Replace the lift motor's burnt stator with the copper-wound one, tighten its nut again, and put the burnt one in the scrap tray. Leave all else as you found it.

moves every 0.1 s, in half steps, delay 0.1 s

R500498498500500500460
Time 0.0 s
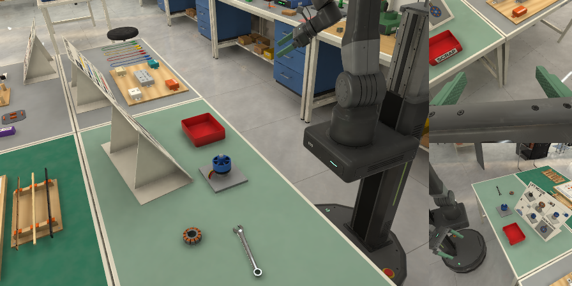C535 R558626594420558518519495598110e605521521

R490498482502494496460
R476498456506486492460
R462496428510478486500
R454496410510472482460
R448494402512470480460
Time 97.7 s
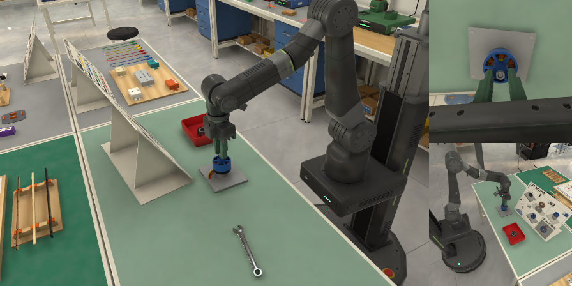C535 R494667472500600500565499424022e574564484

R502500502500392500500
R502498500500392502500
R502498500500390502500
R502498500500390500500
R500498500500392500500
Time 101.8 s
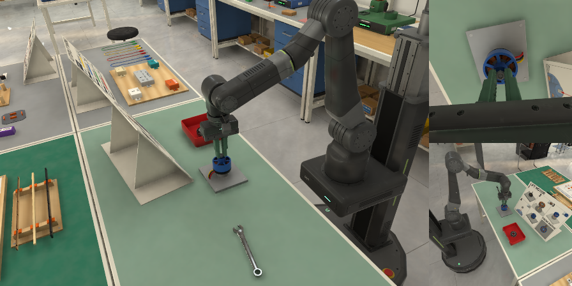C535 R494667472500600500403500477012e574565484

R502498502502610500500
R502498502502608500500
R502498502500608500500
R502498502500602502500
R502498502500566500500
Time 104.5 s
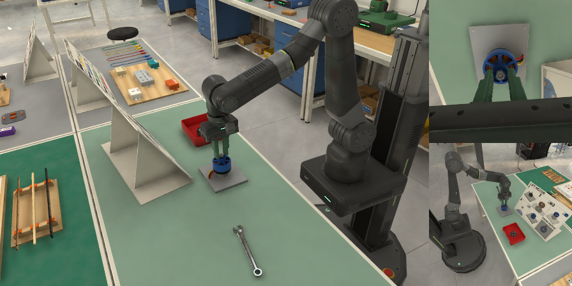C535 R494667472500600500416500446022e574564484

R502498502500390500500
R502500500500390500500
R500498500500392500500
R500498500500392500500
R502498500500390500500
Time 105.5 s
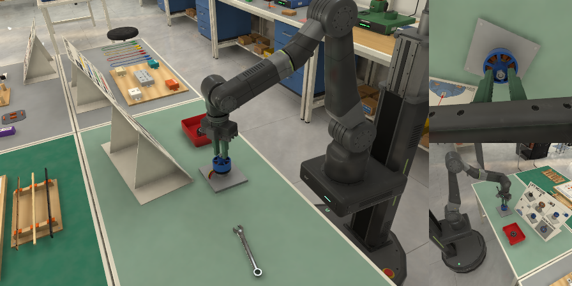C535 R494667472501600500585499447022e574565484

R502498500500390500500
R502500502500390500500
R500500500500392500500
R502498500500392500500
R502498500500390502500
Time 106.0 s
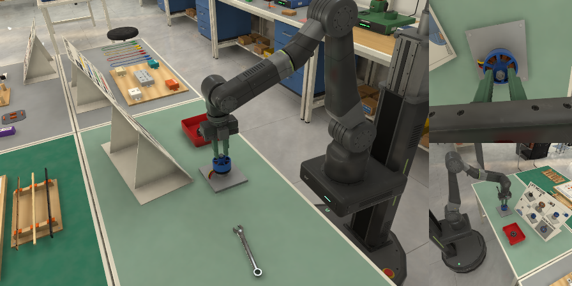C535 R494667472501600500590500543022e574565484

R502498502500398502500
R502500500500436500500
R500500500500476500500
hold
hold
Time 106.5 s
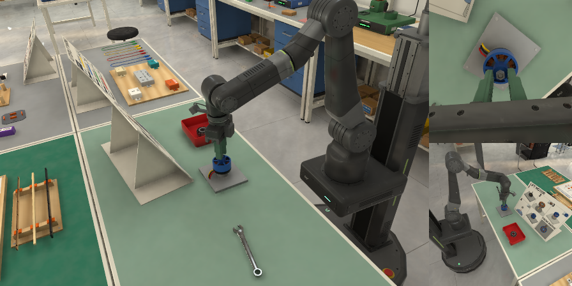C535 R494667472500600500542500591022e574565484

R502498500500500500478
hold
hold
hold
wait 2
R502498500500508500500
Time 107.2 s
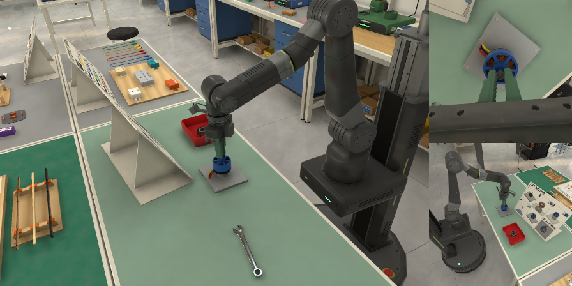C535 R494667472500600500542500591012e574565484

R502498500500546500500
R502498500500586500500
R502500500500604500500
R502500500500608500500
R502498500500610500500
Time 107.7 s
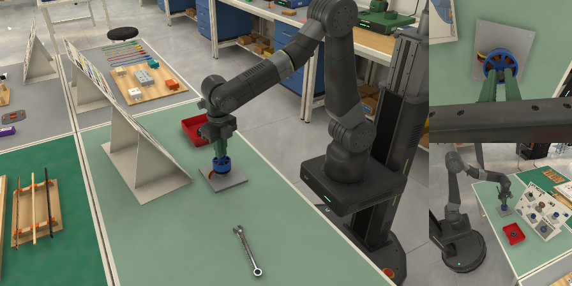C535 R494667472500600500581500558012e574565484

R502498500500610500500
R502498500500608500500
R500498500500608500500
R500498500500610500500
R500498500500610500500
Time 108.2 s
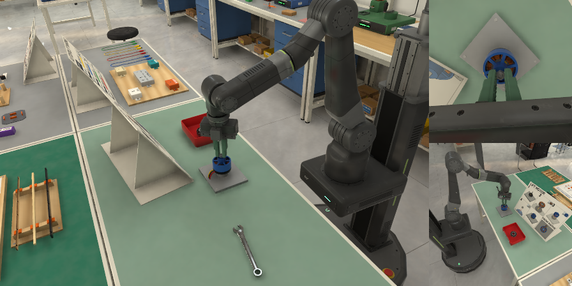C535 R494667472500600500593500462012e574565484

R500498500500608500500
R500500500500608500500
R500500500500610500500
R500500500500610502500
R500498500500610502500
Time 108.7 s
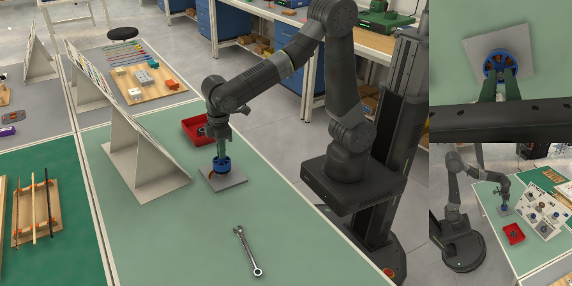C535 R494667472501600500518500402012e574565484

R500498500500610500500
R500498500500610500500
R500498502500608500500
R500498502500608500500
R500498502500610502500
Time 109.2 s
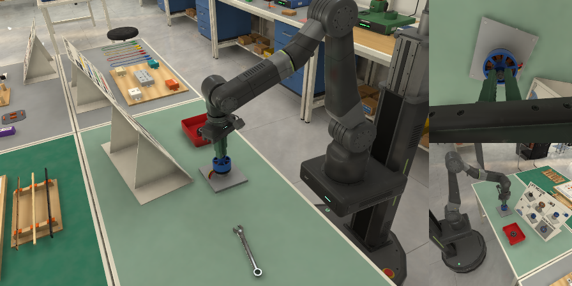C535 R494667472500600500426500432012e574565484

R500500502500610502500
R500500502500610500500
R500500502500610500500
R500500502500608500500
R502498502502608500500
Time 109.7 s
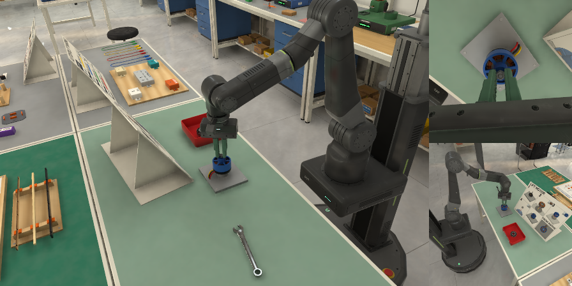C535 R494667472500600500404500527012e574565484

R502498502502602500500
R502498502500566500500
hold
hold
hold
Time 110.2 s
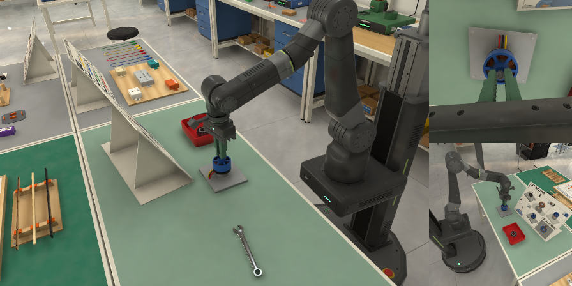C535 R494667472500600500443500582012e574565484

R502498502500500500514
R502498502500500500510
hold
hold
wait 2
R502500500500476502500
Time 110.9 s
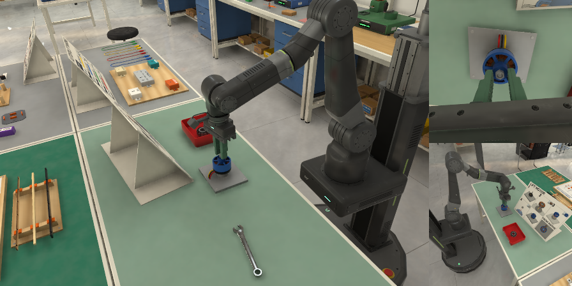C535 R494667472500600500443500582022e574565484

R502500500500432502500
R502498500500402500500
R500498500500392500500
R500500500500390500500
R502500500500390500500
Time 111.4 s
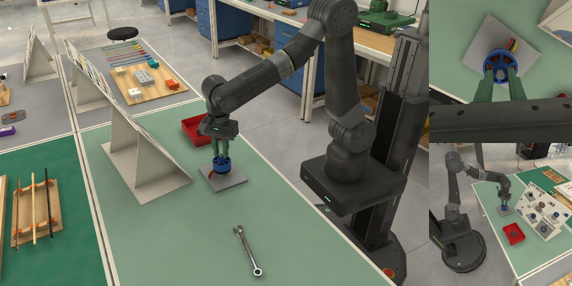C535 R494667472500600500406500534022e574564484

R502498500500392500500
R502498500500392500500
R502498500500390500500
R502500500500390500500
R502500500500390500500
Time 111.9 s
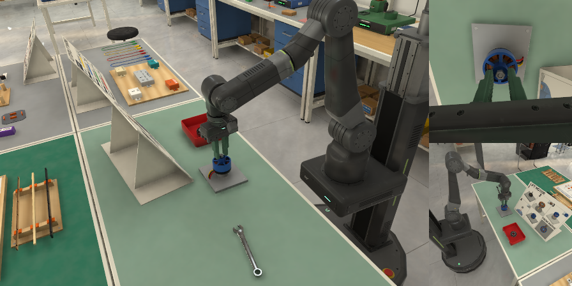C535 R494667472500600500421500438022e574565484

R502500502500390500500
R502498502500392500500
R502498500500392500500
R502498500500390500500
R500498500500390500500
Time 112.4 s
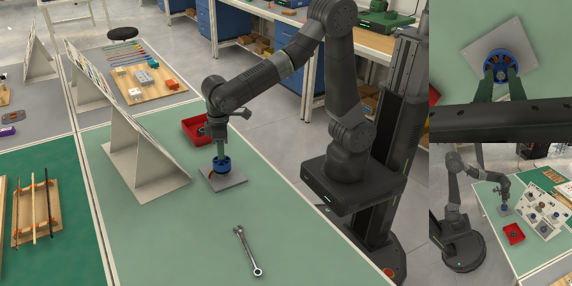C535 R494667472500600500510500400022e574565484

R500498500500392500500
R502500500500392500500
R502500500500390500500
R502500502500390500500
R502498502500390500500
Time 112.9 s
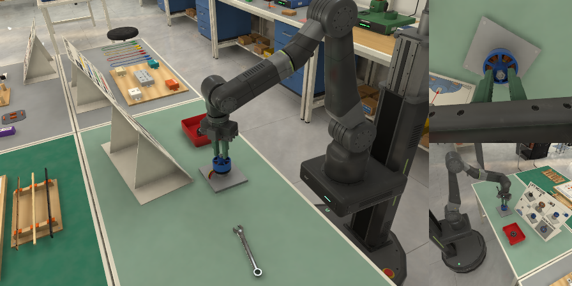C535 R494668472501600500589500455022e574565484

R502498500500390500500
R502498500500392500500
R502500500500392500500
R502500500498390500500
R500498500498390500500
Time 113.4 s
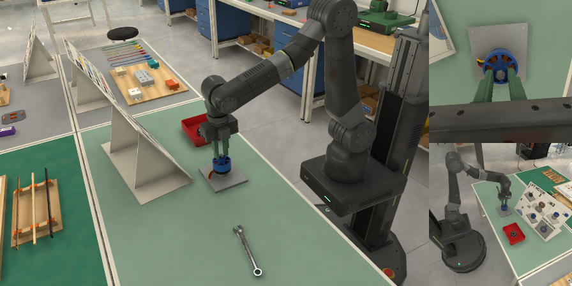C535 R494668472501600501586499552022e574565484

R500498502500416502500
R502498502500458502500
R502498500500488500500
hold
hold
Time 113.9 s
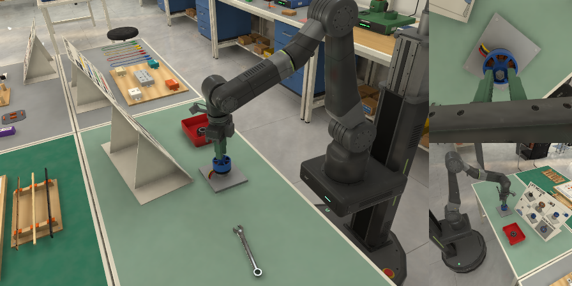C535 R494667472500600500542500591022e574565484

hold
R502500500500500500478
hold
hold
hold
hold
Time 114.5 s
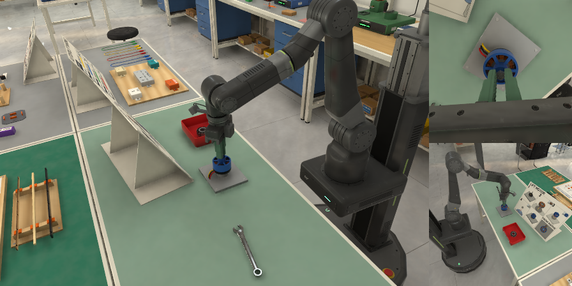C535 R494668472500600500542500591012e574565484

hold
R502498500500508500500
R502498500500544500500
R502498500500582500500
R502498500500602500500
R502498500500606500500
R502498500500606500500
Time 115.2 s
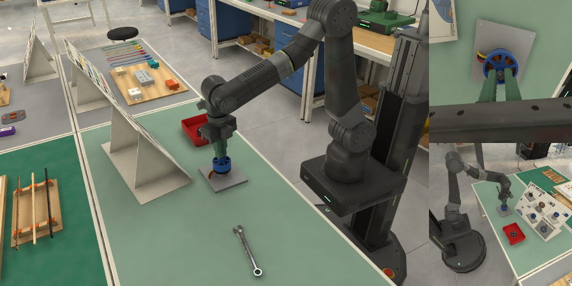C535 R494668472501600500581499559012e574565484

R502498500500606500500
R502498500500606500500
R502498500500606500500
R500498500500606500500
R500498500500608500500
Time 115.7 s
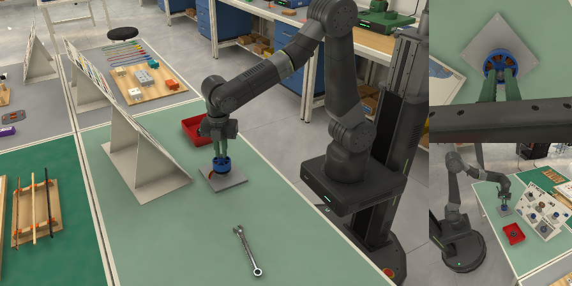C535 R494668472500600500594500466012e574565484

R500498500500608500500
R500498500500606500500
R500498500500606500500
R500498500500606500500
R500498500500606500500
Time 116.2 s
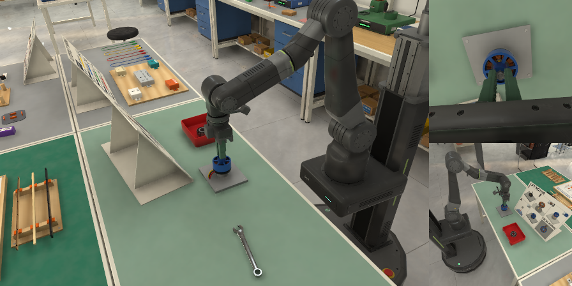C535 R494668472501600500524500403012e574565484

R500498500500606500500
R500498502500606502500
R500498502502604502500
R500498502502590500500
R500498502500576500500
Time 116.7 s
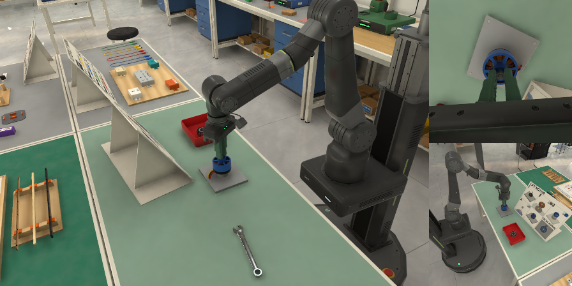C535 R494668472500600500433500425012e574565484

R500498502500568500500
R500498502500566500500
R500498502500566500500
R500498502500562502500
R500498502500542502500
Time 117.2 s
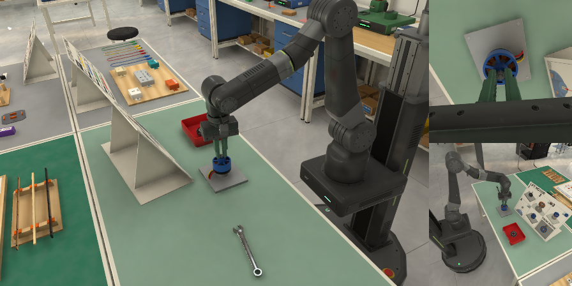C535 R494668472500600500402500480012e574565484

hold
hold
hold
R500498502500502500522
hold
hold
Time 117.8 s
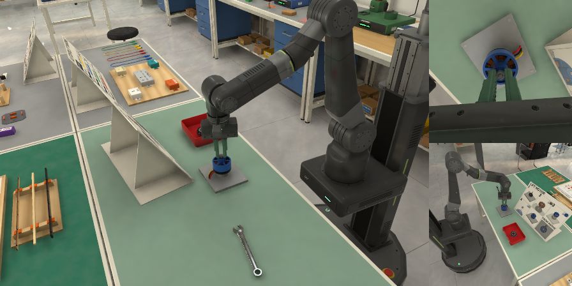C535 R494668472500600500400500498013e574565484

hold
hold
hold
R504490496
R504472490500498500500
R508470468500496500500
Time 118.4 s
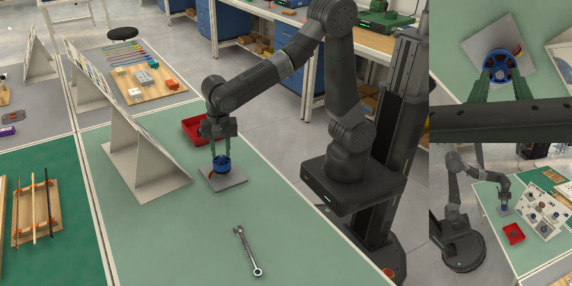C535 R494667472500600500400500498035e574564484

R514486436500494500500
R518504408500492500500
R522514396500492500500
R522518392500492500500
R522520390500490500500
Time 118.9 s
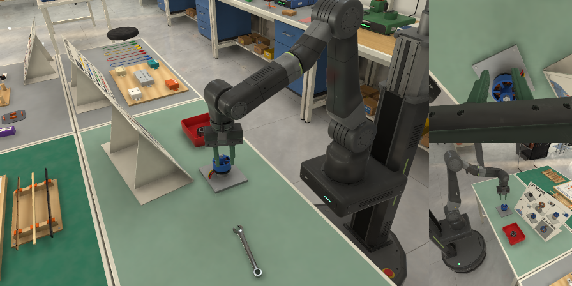C535 R497665454500600500400500493035e576565479

R522522390498490500500
R522522390498492500500
R522520392498492500500
R522520392500490500500
R522520392498490500500
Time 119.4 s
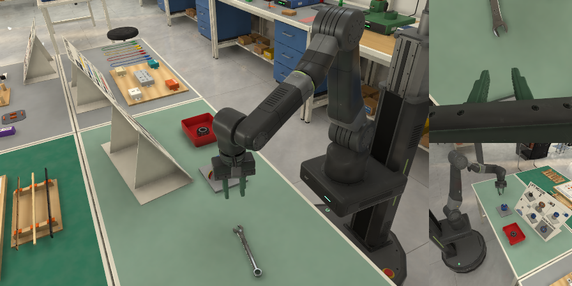C535 R503671425500600500401500485035e573569466

R522520392498492500500
R520520398498492500500
R518520406498492500500
R514522428498494500500
R510526458500496500500
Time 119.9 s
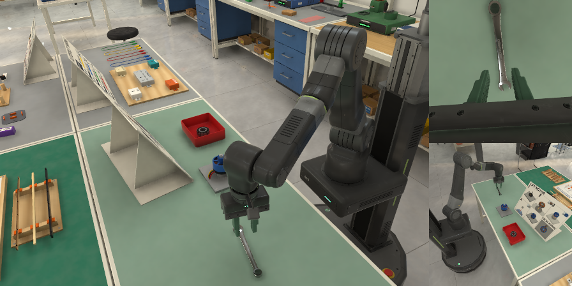C535 R508676397500600500403500477035e571576450

R504522482500496500500
R500508496498498500500
R502500502
hold
hold
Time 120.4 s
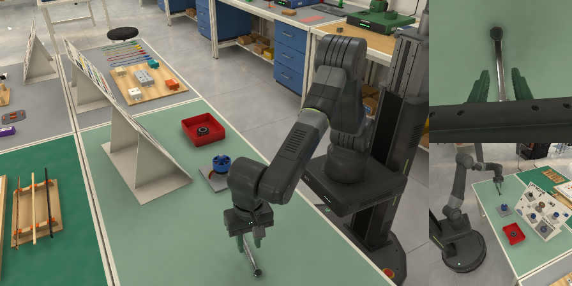C535 R509681390500600500403500474035e570579445

R500498502
hold
R498498504
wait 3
R502518502500498500500
R502536504500496500500
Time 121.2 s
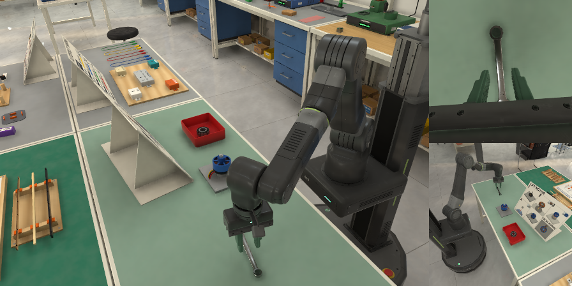C535 R509681391500600500403500474035e570579446

R502536502
R502524502
R502512502
hold
hold
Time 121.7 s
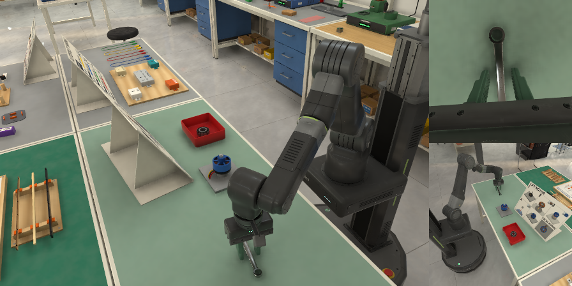C535 R509688391500600500404500472035e568581443

R500498502500500502466
hold
hold
hold
hold
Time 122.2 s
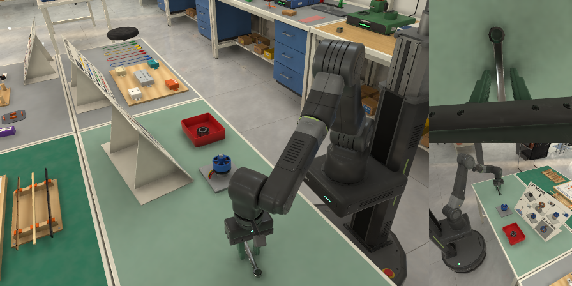C535 R509688391500600500404500473020e568581443

hold
R502494504500498500500
R502476508500492500500
R502458514498484500500
R504448536498474500500
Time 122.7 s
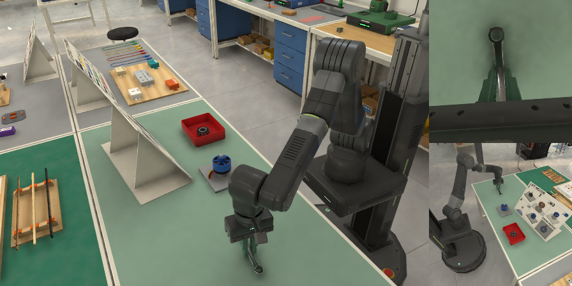C535 R509685391500600500405500469012e569580444

R506448558500466500500
R508458572502464500500
R510468578502464498500
R510474582500462498500
R508476582500462500500
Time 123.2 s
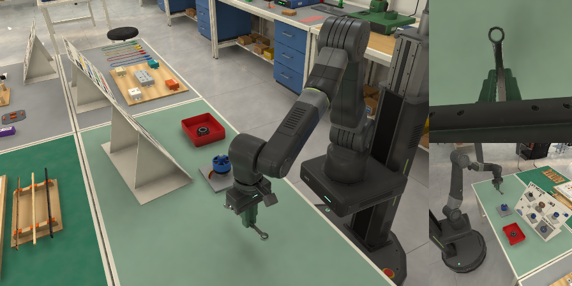C535 R511675408500600500419500441012e574572456

R510476582500464500500
R510478582502464500500
R510478584502462500500
R508476582500462500500
R510476582500464500500
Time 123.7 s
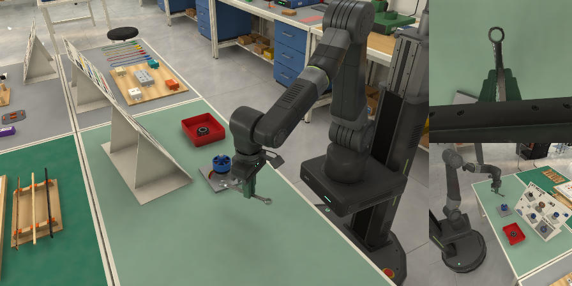C535 R513669429500600500445500417012e581565470

R510478582502464500500
R510478582502462500500
R508476582500462500500
R510476582500462500500
R510478580502462500500
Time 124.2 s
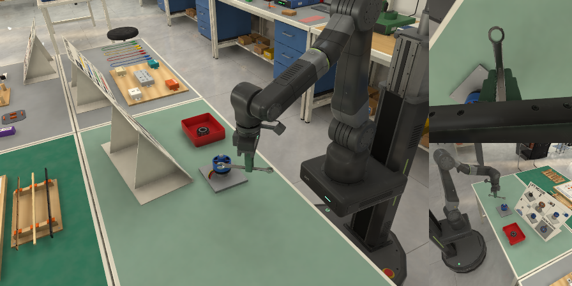C535 R515663451500600499476499403012e589561483

R508478580502464502500
R508478580502464500500
R510480582500462500500
R510486580500462500500
R508504574502464500500
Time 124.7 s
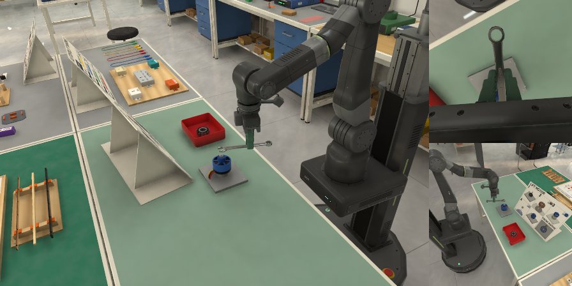C535 R517658473500600499511499401012e597559492

R506524560502468500500
R504538538502474500500
R502538516502482500500
R500530504500490500500
R500520500
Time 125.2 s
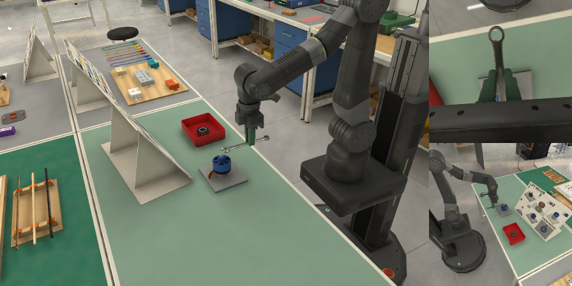C535 R518665484501600500534500406012e597559493

hold
R502502500
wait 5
R500500498
hold
hold
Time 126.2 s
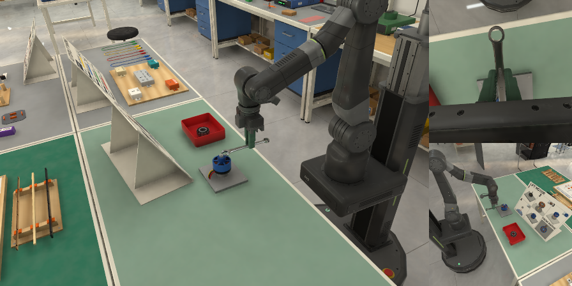C535 R518667484501600500535499406012e596559492

hold
R496498496
R492498492
R490500490
R488500490500500502500
R488500492
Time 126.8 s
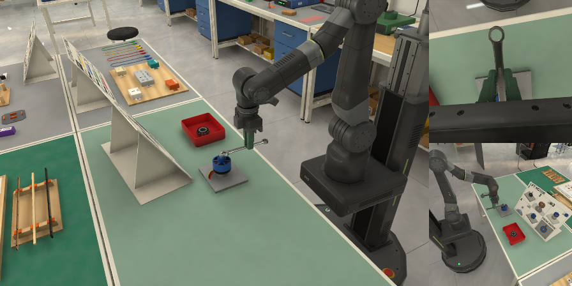C535 R517667482501600500535500406012e594559492

R490498494
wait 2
R500500500
hold
R502500498500502500500
R504498486500516500500
